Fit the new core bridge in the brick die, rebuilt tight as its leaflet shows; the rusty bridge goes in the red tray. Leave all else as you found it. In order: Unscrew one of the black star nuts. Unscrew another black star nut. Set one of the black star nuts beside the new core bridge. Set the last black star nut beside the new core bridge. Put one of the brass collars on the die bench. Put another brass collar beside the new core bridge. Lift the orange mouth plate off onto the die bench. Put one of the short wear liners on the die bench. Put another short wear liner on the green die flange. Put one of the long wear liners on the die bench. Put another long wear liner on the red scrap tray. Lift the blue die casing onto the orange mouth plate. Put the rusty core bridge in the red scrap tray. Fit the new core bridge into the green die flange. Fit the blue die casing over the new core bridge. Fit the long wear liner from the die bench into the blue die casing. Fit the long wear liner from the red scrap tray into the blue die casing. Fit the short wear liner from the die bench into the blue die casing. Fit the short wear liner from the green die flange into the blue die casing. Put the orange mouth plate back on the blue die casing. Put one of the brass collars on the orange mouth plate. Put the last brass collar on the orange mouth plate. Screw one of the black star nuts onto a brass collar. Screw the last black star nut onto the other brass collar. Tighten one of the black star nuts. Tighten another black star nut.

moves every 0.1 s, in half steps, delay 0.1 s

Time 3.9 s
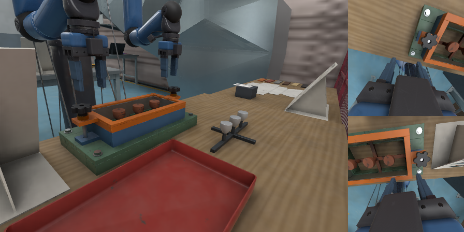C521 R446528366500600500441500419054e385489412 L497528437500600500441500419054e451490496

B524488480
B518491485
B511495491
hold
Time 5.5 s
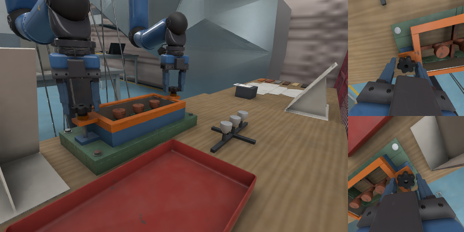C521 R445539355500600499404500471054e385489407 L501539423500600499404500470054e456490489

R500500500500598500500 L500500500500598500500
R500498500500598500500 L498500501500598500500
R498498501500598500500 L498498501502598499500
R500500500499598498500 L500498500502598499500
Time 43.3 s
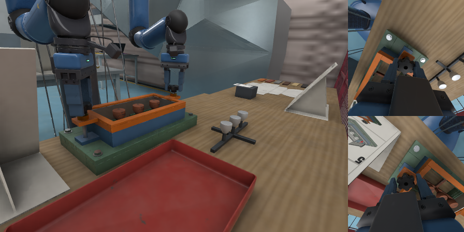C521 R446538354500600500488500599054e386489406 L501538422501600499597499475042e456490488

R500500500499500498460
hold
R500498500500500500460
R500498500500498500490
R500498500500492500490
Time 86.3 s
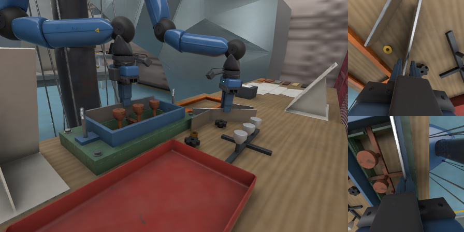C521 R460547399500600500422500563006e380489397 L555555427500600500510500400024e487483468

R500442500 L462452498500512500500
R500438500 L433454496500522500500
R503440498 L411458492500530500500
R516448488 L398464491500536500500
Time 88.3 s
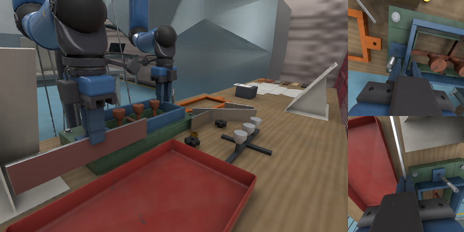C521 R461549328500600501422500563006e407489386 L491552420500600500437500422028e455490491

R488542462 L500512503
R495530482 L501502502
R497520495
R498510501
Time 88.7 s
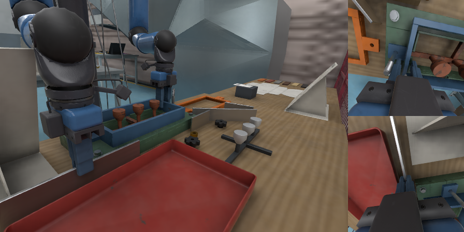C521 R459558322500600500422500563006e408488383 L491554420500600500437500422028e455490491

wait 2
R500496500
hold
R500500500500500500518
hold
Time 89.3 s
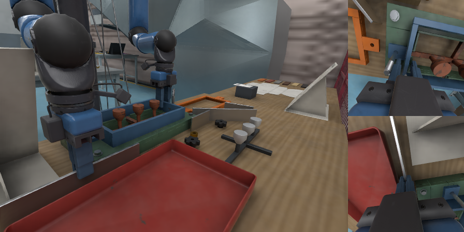C521 R459558322500600500422500563006e409488383 L491554420500600500437500422028e455490491

hold
hold
hold
hold
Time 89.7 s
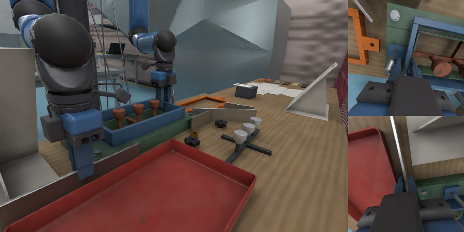C521 R459558322500600500422500563024e409488383 L491554420500600500437500422028e455490491

R501492502
R501476502
R500462503500498500504
R503460508500490500500
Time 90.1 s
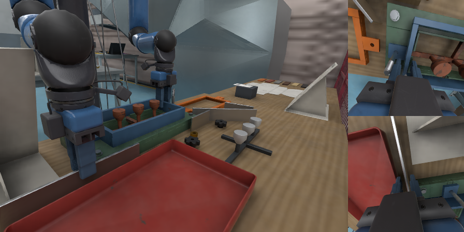C521 R460555322500600500422500563028e408488383 L491554420500600500437500422028e455490491

R509466516500480500500
R513478525500472500500
R516488530500466500500
R513490530500464500500
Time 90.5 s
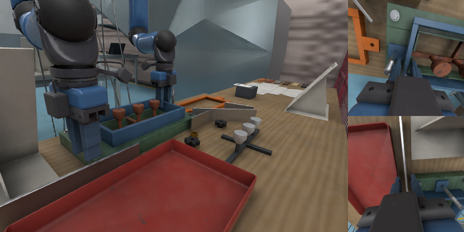C521 R462548326500600500413501549028e407489386 L491554420500600500437500422028e455490491

R513490530500464500500
R509490530501464502500
R506490530501462502500
R506488530500462500500
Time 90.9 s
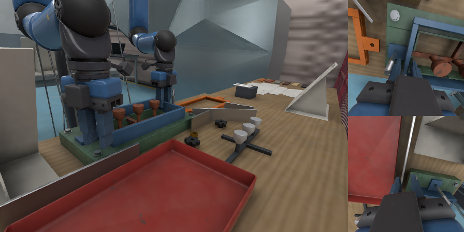C521 R464546333500600500403500523028e406489388 L491554420500600500437500422028e455490491

R504488529500464500500
R501490529500464500500
R499490530502462499500
R496490530502462499500
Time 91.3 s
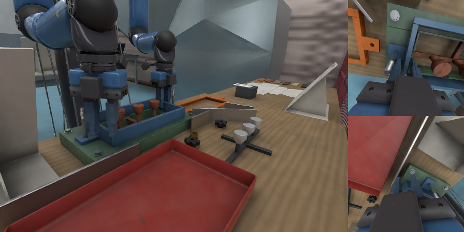C521 R465544339500600499400500494028e403490392 L491554420500600500437500422028e455490491

R495490528500464500500
R492490527500464500500
R490490527501462502500
R488488528500464500500
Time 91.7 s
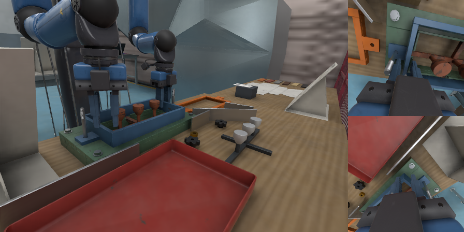C521 R463542346500600500406500466028e400490395 L491554420500600500437500422028e455490491

R485484528500464500500
R482480527501464502500
R482474527500464500500
R480472527500464500500
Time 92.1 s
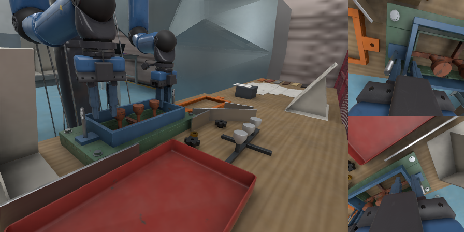C521 R460538352500600500419500441028e395490398 L491554420500600500437500422028e455490491

R478478525500466500500
R482492520501472502500
R488516514501482502500
R493544505500492500500
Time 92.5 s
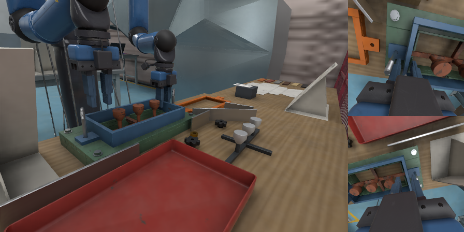C521 R456535356500600500435500424028e390490401 L491554420500600500437500422028e455490491

R498562501
R500568500
R500562500
R500546500
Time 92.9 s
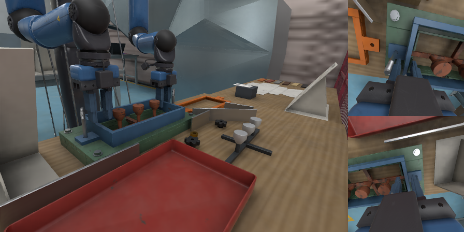C521 R455548357500600500437500423028e389490402 L491554420500600500437500422028e455490491

R500528500
R500512500
hold
R498500501500498500500
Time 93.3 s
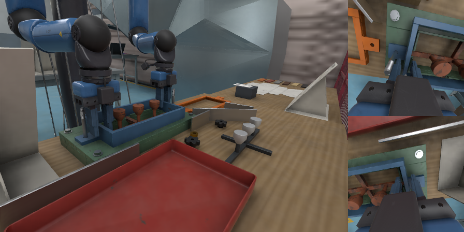C521 R455554357500600500437500423028e389490402 L491554420500600500437500422028e455490491

hold
hold
R500498500500500500472 L500500500500500500472
hold
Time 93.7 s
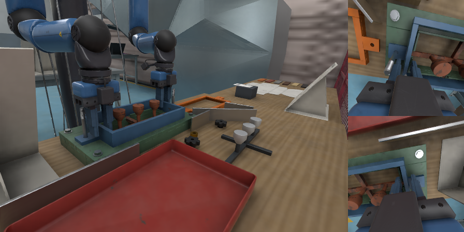C521 R455554357500600500437500422028e389490402 L491554420500600500437500422028e455490491

hold
hold
hold
hold
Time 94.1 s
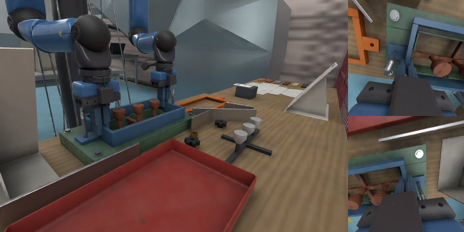C521 R455554357500600500437500422010e389490402 L491554420500600500437500422010e455490491

R500494500500500500500 L500494500
R500478500 L500478500
R500458500 L500458500
R502440499 L500440500
R500424500 L498424501
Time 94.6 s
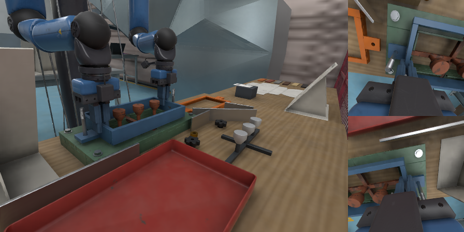C521 R455549357499600501437500422010e389490402 L491549420499600500437500422010e455490491

R498422501 L498424501
R500428500 L498430501
R500436500 L498436501
R501436502 L501436502
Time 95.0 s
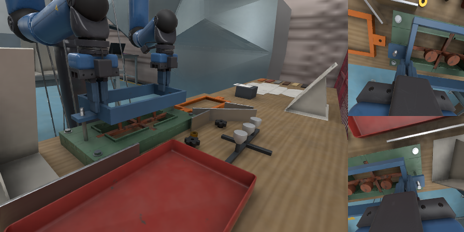C521 R455535357500600500437500422010e390490402 L491535420500600500437500422010e455490490

R503438505 L505438507
R513446518 L514446520
R532464541 L532466541
R549482563 L549484563
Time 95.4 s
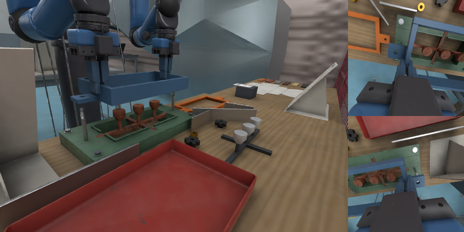C521 R457525359500600500437500423010e393490399 L494525422500600500437500423010e455490489

R561494577 L560494578
R568498582 L566496583
R568498582 L567496585
R566496580 L566496583
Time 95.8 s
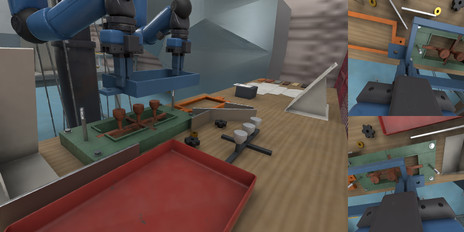C521 R471526376500600500437500423010e398490397 L507526439500600500437500423010e451490492

R565496579 L565494582
R564496580499498498500 L565494582
R565496582 L566494583
R565494582 L566494583
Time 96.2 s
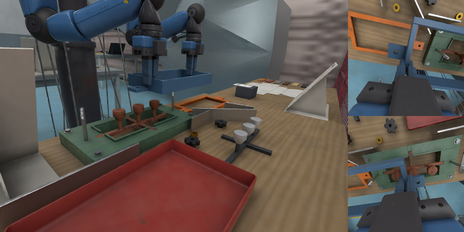C521 R486527394500600500437500423010e410489397 L522527457500600499436499423010e452490488

R566492580 L568490582
R566490580 L566488583
R565486579 L565484582
R564484580 L565480582
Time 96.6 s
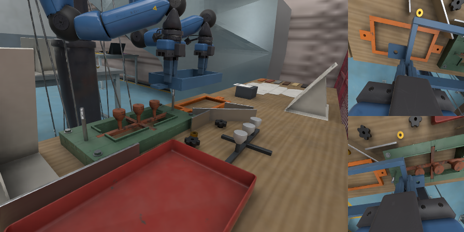C521 R501528413499600500437500423010e425485402 L537528475500600499437499423010e461490486

R564482580 L565478582
R560490575 L561488577
R549512563 L550510565
R540540550 L540538553
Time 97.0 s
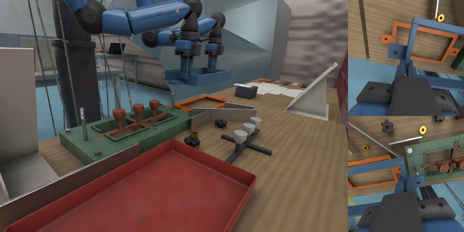C521 R515528430499600500437500423010e439478410 L551528493500600499437499423010e474488488

R528566536 L529562538
R520580525 L520576528
R511582516 L514578520
R505570511 L508566514
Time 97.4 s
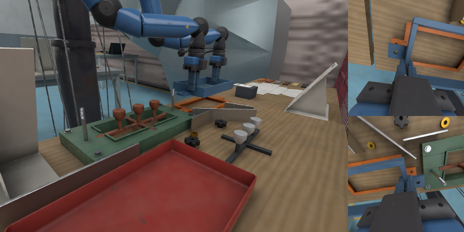C521 R522546438499600500437500423010e447473414 L558546501500600499437499423010e478488490

R501548504 L503544508
R497528500 L500524503
R496512498 L497508500
R495504496 L497498500
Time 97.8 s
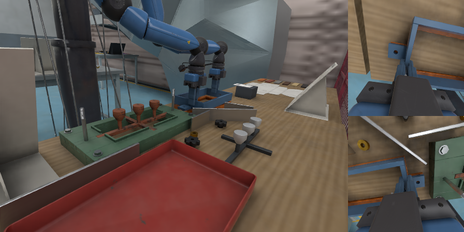C521 R522558440499600500437500423010e451469416 L559558502500600499437499423010e480487490

hold
L497492500
hold
hold
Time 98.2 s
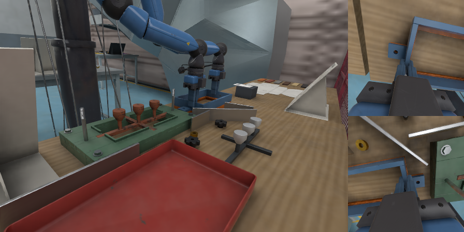C521 R522558440500600500437500423010e452469416 L559558502500600499437500423010e480487490

R495504496498498501518 L497502500500500500518
hold
hold
hold
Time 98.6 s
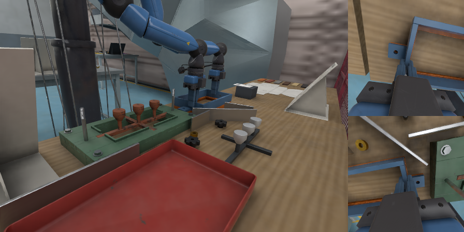C521 R522559439500600500437500423025e453468416 L559558502501600499437500423010e481487490

hold
R500500500
R500492500 L496492498
R500476500 L496474498
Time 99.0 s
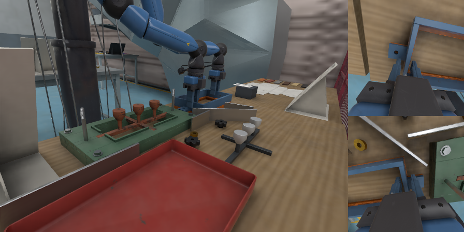C521 R522558439500600499437499422028e452468416 L559558503501600499437500423028e480487490

R496458498 L497458495
R493438493 L498450490
R483424483500500500528 L498454472499500498528
R467420467 L499474440498502497500
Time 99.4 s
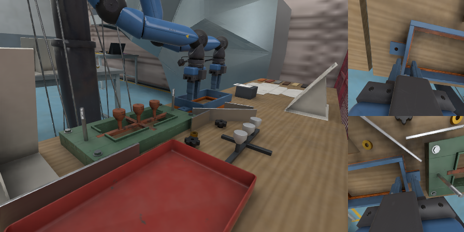C521 R521545437500600499437500422028e445474413 L558548499501600499437500423028e478487489

R452426453 L498494411495502496500
R441440441 L498502396494504495500
R436462433 L499502391495504493500
R429488430 L499500388493504493500
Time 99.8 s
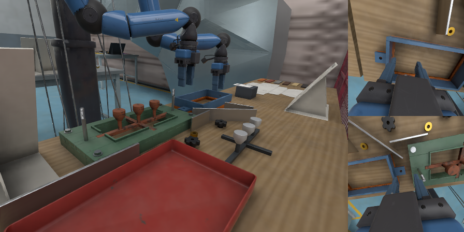C521 R509532425501600500437500422056e431483406 L559548478505600496435500424056e476488485

R427506427 L499500388493504493500
R424514424 L499498388493504493500
R424514424 L499498388493504493500
R424510424 L499498388493502493500
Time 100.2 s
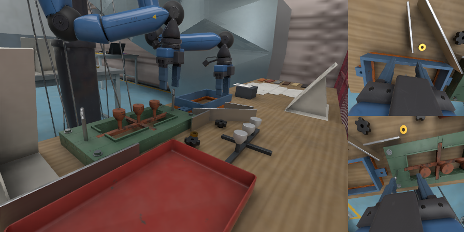C521 R493534409500600500437500422056e414488399 L559548453510599491432500426056e476488481

R425504425 L499498388493504493500
R427498427 L499498391494504495500
R434500434500502500500 L501498390493504493500
R451512451 L499498388491504494500
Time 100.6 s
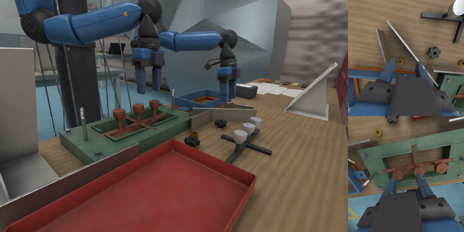C521 R477535392501600500437500422056e398490397 L559548428515598487430501428056e480486474

R468530469 L501498390491504494500
R487550485 L502498388493504493500
R498556497 L501498390494504495500
R500546500 L499496388494504495500
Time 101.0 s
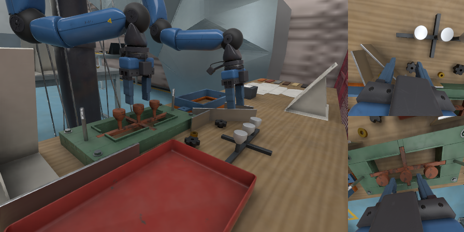C521 R473544388500600500437500423056e394490398 L559548404519596481428500430056e486482464

R500528500 L501496390493504493500
R500512500 L500496392491504494500
L499496408492504496500
L499496432495502496500
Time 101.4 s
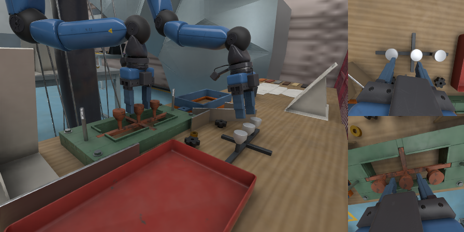C521 R473548388500600500437500423056e394490398 L559547381522595476426500432056e492475451

L501498460
L500498483
hold
L501498502499500498500
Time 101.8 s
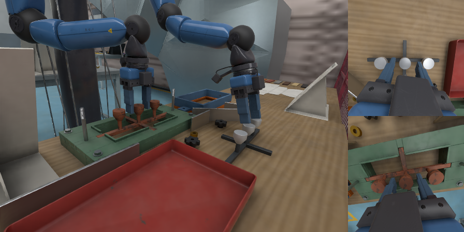C521 R473548388500600500437500423056e394490398 L559547375523594475426500432056e493473447

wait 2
R500498500500500500460 L500500500
R500498500500500500460
R500500500500500500460
hold
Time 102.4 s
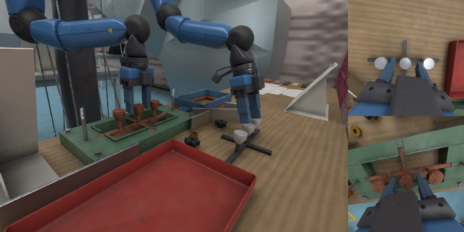C521 R473548388500600500437500423049e394490398 L559547375523594475426500432056e493473447

R500500500500500500460
R500498500500500500490
R500492500500500500490
R500476500500500500490
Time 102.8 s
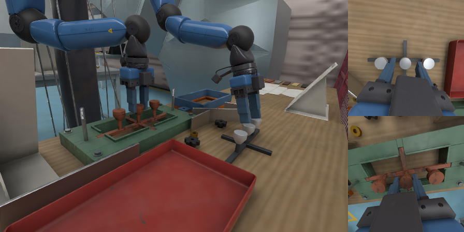C521 R473548388500600500437500423036e394490398 L560547375523594475426500432056e493473447

R502456499
R503442493
R507440478
R515460448
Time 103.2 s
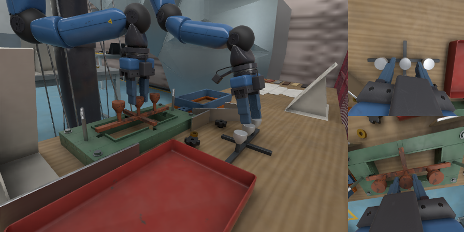C521 R474539386500600500437500423036e395490397 L560547375523594475426500432056e493473447

R525482421
R528494404
R530496396
R531498395
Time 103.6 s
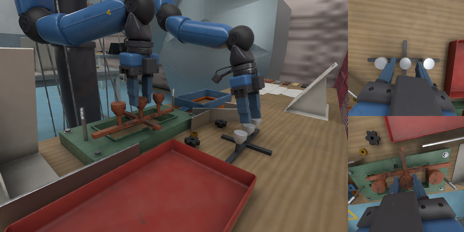C521 R480538366500600501437500422036e405490394 L560547375523594475426500432056e493473447

R530496396
R530492396
R531490398497498500500
R531486395
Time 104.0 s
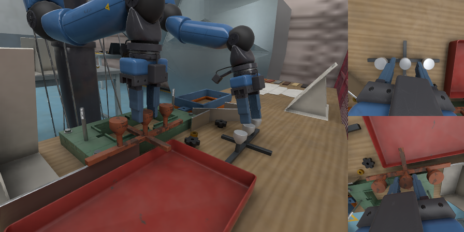C521 R487539343500600500437500422036e418486384 L560547375523594475426500432056e493473447

R530488396499500498500
R531496398
R528512407
R521532429
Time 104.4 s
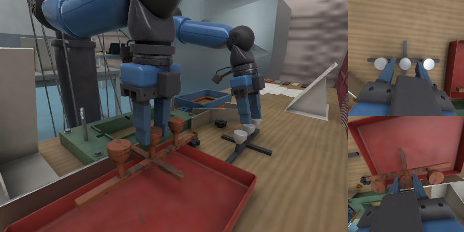C521 R493541321500600500438500422036e430479371 L560547375523594475426500432056e493473447

R512546455
R506544481
R504532495
R501520502
